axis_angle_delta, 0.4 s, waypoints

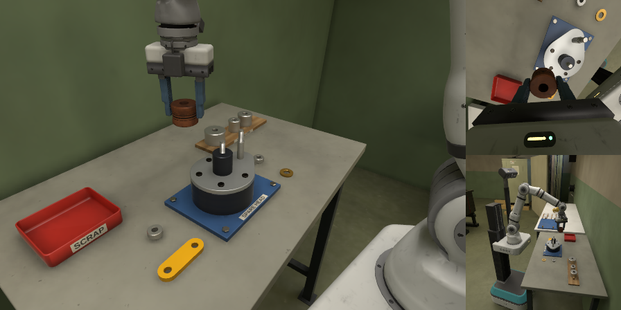R 523 120 221, 0 -1 -100, -78 -63 0, 52. Base. Camera 73 395 432, 64 -57 -52, -66 -75 2

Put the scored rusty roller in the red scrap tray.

position: 3.5 11.6 -1.1; rotation: 0.01 0.00 1.00 24.8; gripper: 4.5
